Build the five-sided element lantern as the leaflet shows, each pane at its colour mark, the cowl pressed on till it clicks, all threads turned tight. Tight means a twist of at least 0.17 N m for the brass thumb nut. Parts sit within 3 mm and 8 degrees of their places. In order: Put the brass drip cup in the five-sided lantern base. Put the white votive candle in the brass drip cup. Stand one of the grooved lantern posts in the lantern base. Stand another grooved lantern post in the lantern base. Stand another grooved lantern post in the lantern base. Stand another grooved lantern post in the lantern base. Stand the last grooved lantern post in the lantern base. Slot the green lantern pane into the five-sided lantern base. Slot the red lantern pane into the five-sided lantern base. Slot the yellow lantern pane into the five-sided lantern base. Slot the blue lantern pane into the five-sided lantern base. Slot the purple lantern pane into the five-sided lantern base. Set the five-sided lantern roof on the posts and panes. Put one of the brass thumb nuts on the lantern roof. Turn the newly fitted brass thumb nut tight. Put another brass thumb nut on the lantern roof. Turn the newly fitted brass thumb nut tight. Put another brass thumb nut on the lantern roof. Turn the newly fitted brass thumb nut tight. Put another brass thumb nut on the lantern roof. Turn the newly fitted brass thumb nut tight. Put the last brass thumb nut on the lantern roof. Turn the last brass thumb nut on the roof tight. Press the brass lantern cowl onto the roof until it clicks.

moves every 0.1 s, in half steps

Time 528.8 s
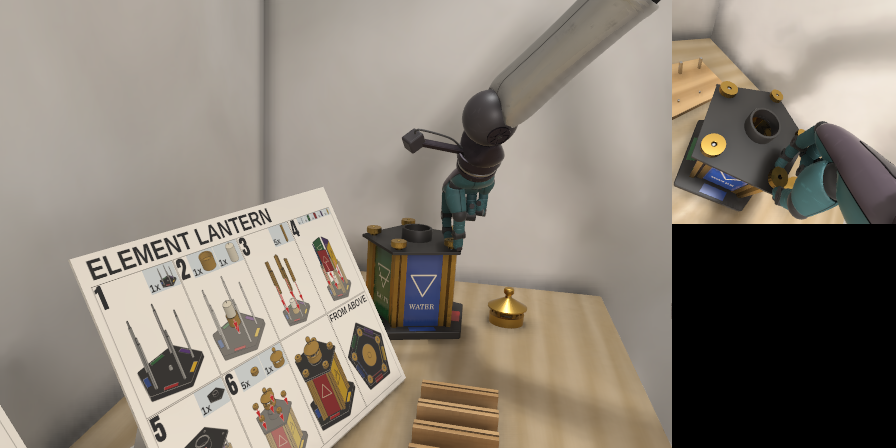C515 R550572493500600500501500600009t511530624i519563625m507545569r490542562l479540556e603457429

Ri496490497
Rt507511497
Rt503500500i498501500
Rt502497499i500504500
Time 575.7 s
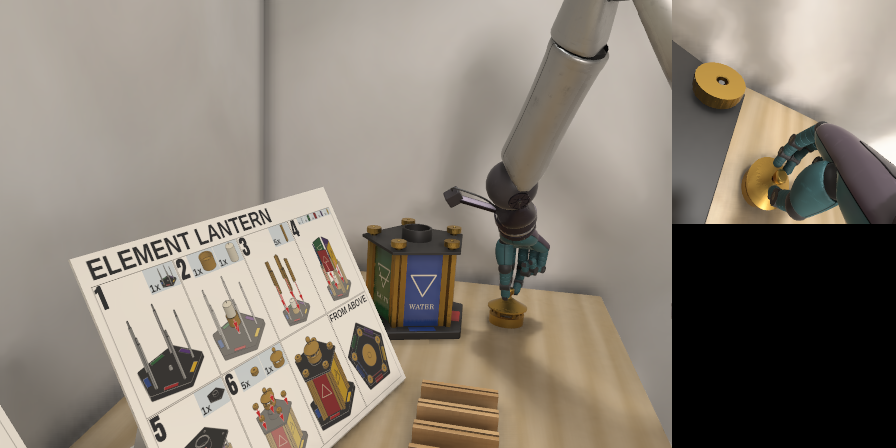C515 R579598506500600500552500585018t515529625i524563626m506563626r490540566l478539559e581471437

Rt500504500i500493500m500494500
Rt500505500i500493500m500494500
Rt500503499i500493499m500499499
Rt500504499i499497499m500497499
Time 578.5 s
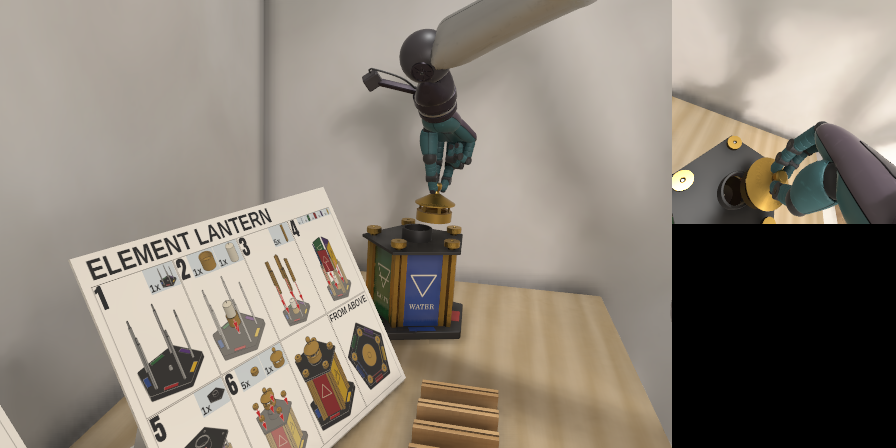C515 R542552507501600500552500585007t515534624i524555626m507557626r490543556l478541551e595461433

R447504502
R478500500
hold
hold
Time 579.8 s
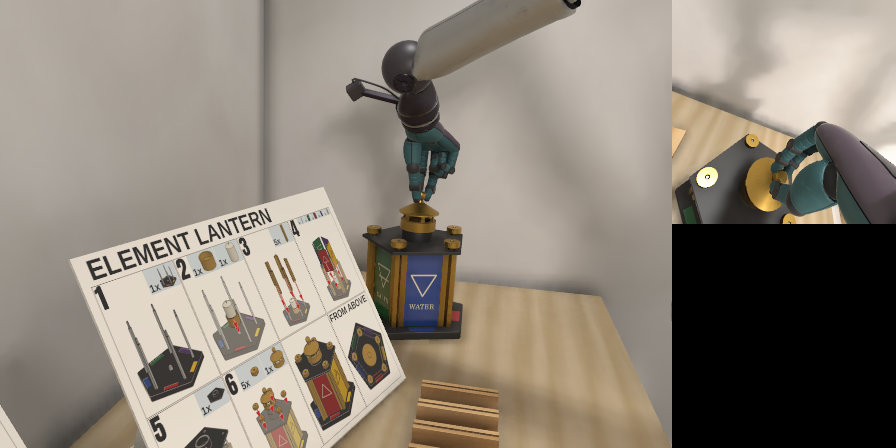C515 R538557507500600500552500585007t515534624i524555626m507557626r490543556l478541551e589465434

R502508500
R502508500
hold
hold
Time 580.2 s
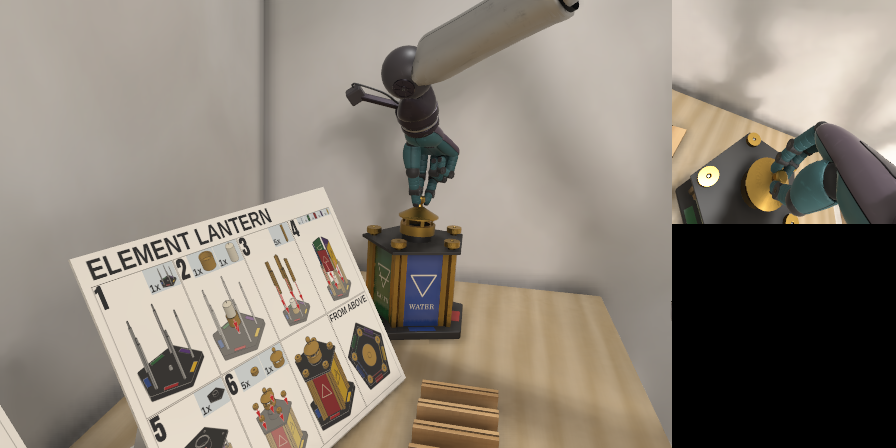C515 R538558507500600500552500585007t515534624i524555626m507557626r490543556l478541551e588465434

hold
R504508501t501516495i498492497m499491496
R502516500t501517494i498491497
R502522500
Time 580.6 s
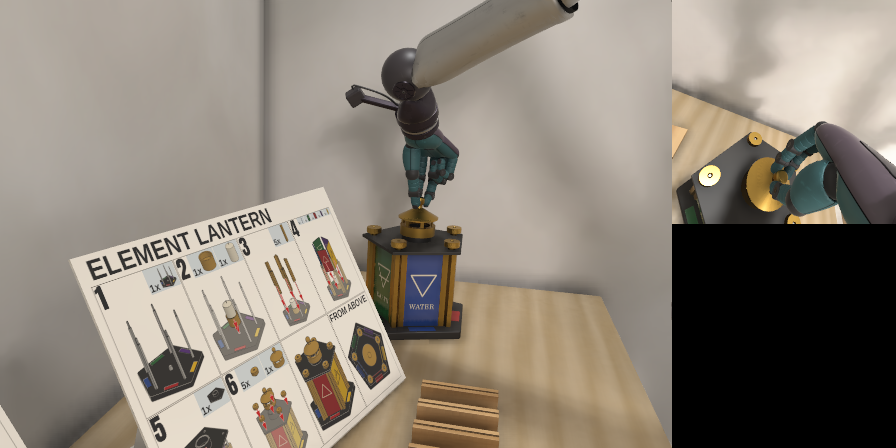C515 R537559507500600500552500586006t515534624i524555625m506556625r490543556l478541551e588466434

R504528501
R504532501
R504536499
R502534498
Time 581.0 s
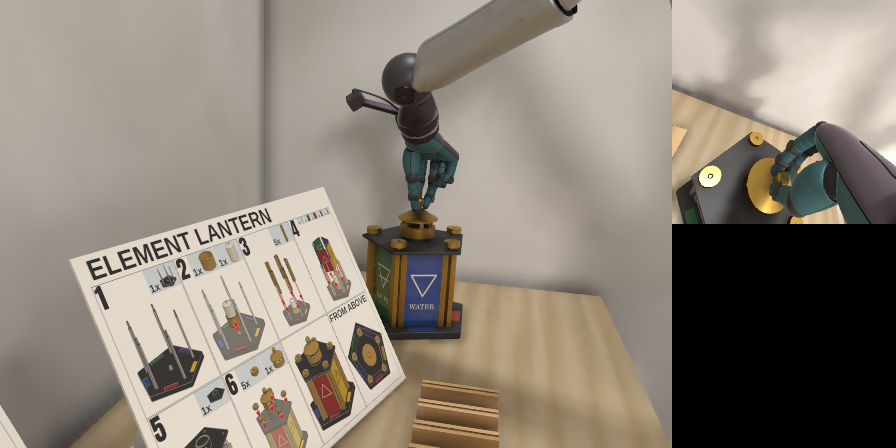C515 R538560508499600501552499586005t515533624i524552625m506554623r490543556l478541551e586466434

hold
hold
R503520496e498502510
R503508496e503498509
R503496496
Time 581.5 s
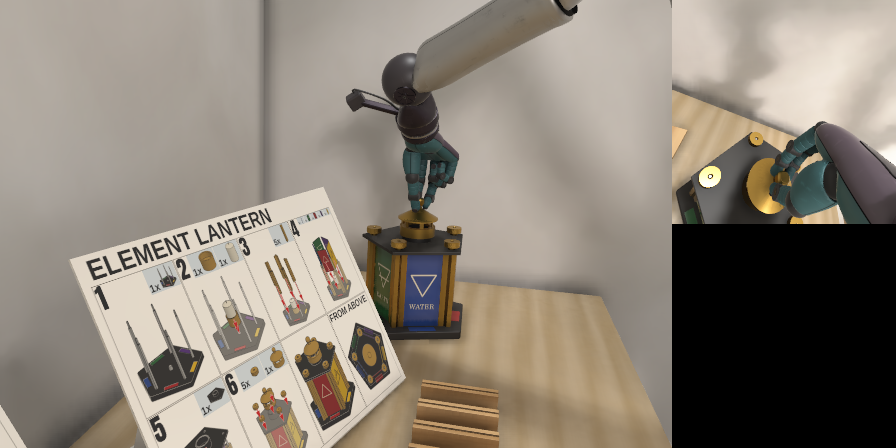C515 R538560508500600501552499586005t515533624i524552625m506554623r490543556l478541551e587466435

R504488499
R504486499
hold
hold
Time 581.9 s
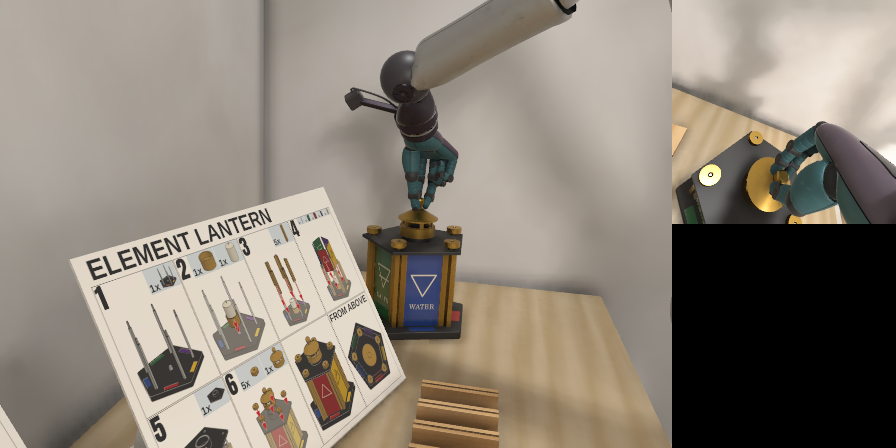C515 R537560507500600500552500586005t515533624i524553625m506555625r490543556l478541551e588466435

Ri498492496m500492496
hold
hold
R502498498
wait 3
R502498500
hold
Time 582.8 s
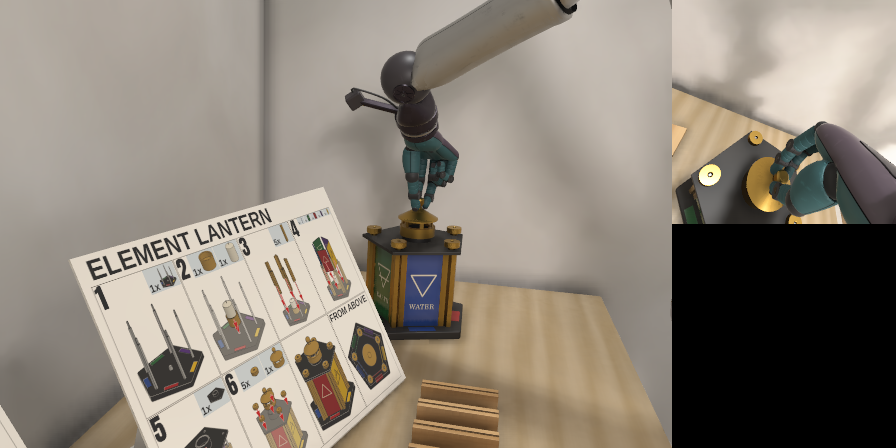C515 R538560507500600500552500585005t516534624i524553625m507554624r490543556l478541551e587466435

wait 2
Rt501512496i498495498m499494497
R502492500t500504499i499499499m500498499
R504488501t500499500i500501500m500501500
Rt500497500i500503500m500503500
Rt500495500i500506500m500506500r500500501
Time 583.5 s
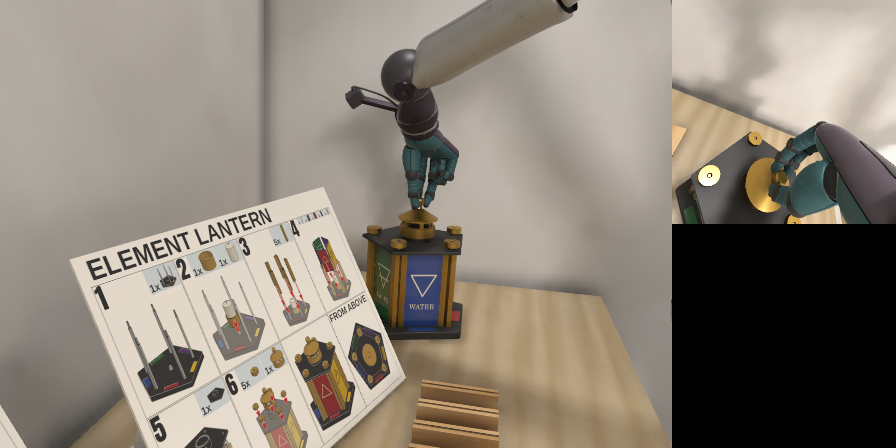C515 R538559507500600500552500585011t515531625i524556625m506557625r490543556l478541551e588465435

Rt500489499i501515500m500514500r500499502l500499504
Ri500514500r500498506l500499503
Rt500497500i499508500m500507501r500499504l501497504
Rr500497504l501499504
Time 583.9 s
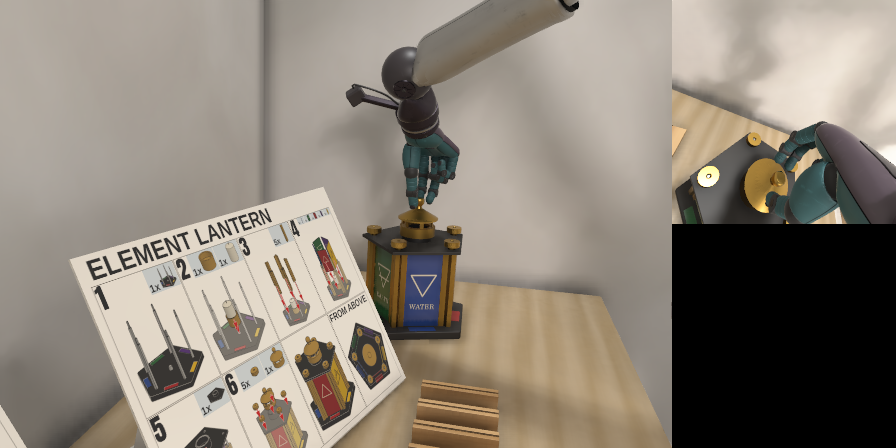C515 R538558507500600500552500585033t515521624i525570625m506569625r490541560l478540554e588465435

Rr500498503l500500504
Rr500499503
Rl500500502
Rr500501502
hold
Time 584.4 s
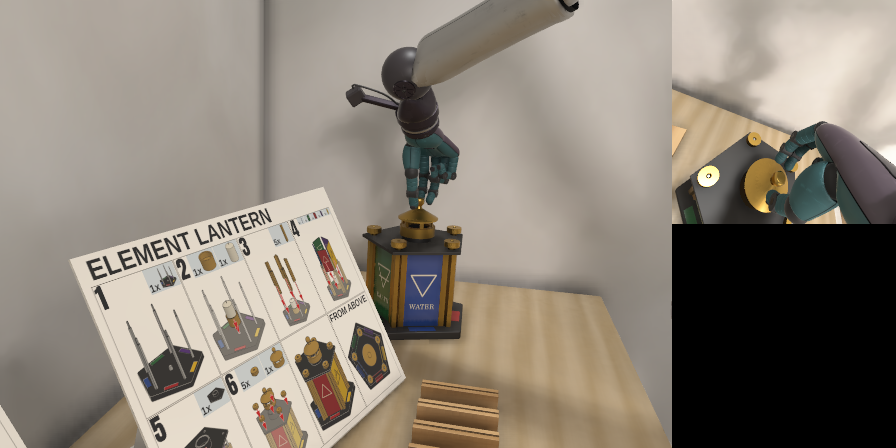C515 R538559507500600500552500585032t515523625i524570625m506570625r490540565l478539560e588465435

hold
R509468497t500493500i500507500m500507500
R519436495t500481500i500519500m500519500
R554412488
R590412480
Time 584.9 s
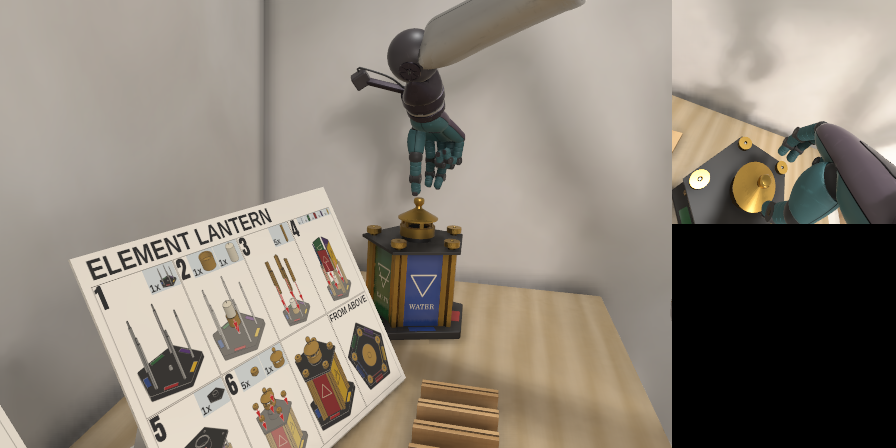C515 R541550507500600500552500585063t515508625i524586625m506586626r490540566l478539560e594462433

R618420472i500503500
R622430471m500501500
R609444475
R584460481
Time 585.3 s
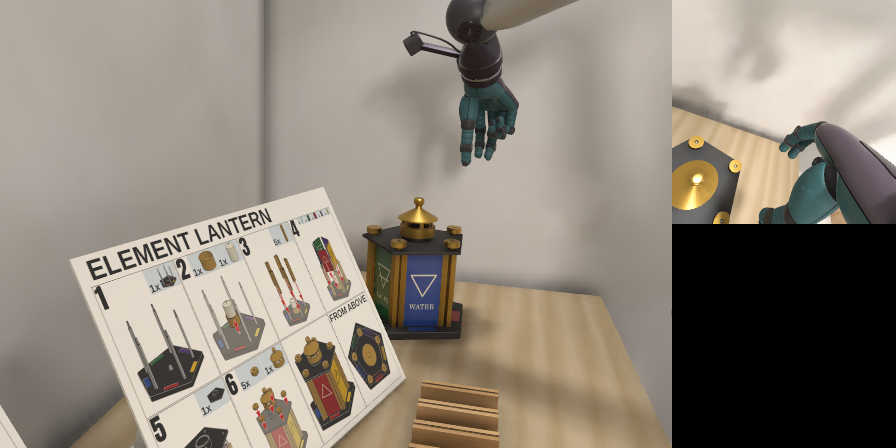C515 R561537502499600500552500586070t515504624i524589625m506589626r490540566l478539560e615453428

R553476488
hold
hold
hold
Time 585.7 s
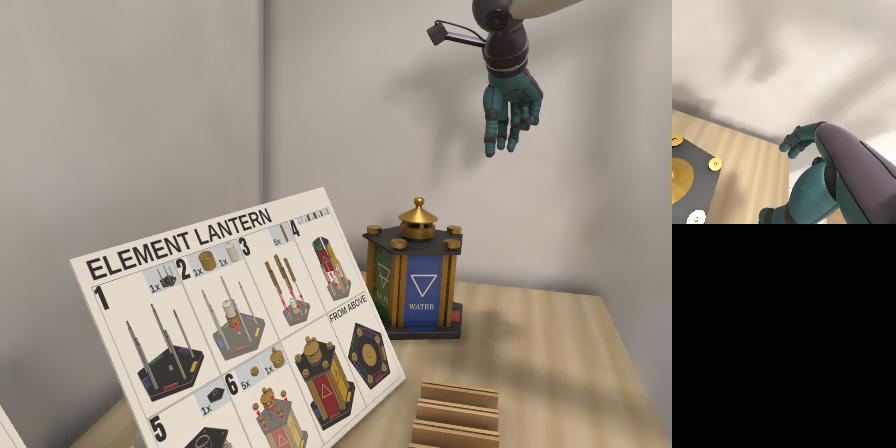C515 R567534501500600500552500585070t515504624i524589625m506589626r490540566l478539560e623452426

hold
hold
hold
hold
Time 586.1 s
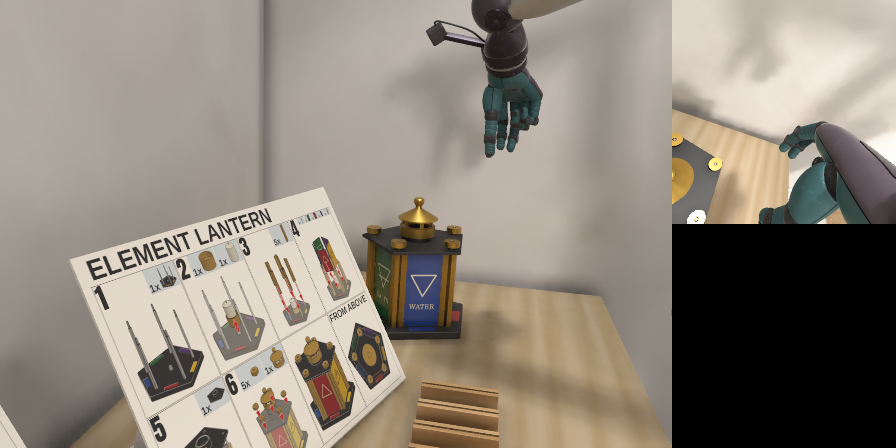C515 R567534501500600500552500585070t515504624i524589625m506589626r490540566l478539560e622452426

hold
hold
hold
hold
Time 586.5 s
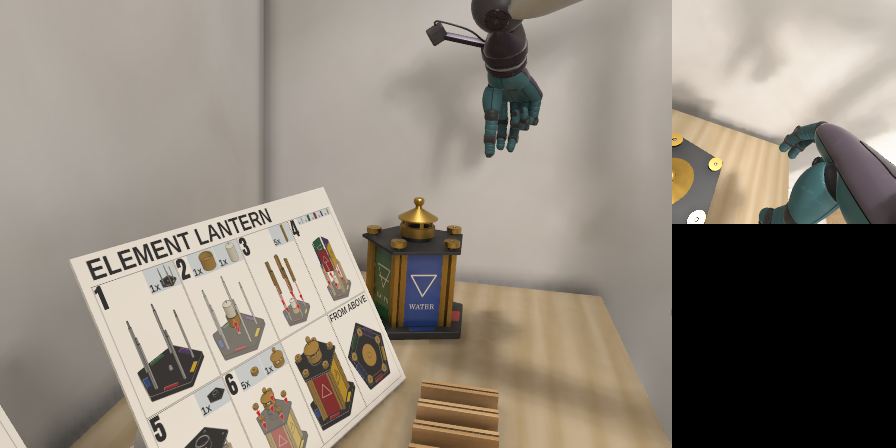C515 R567534501500600500552500585070t515504624i524589625m506589626r490540566l478539560e622452426

done
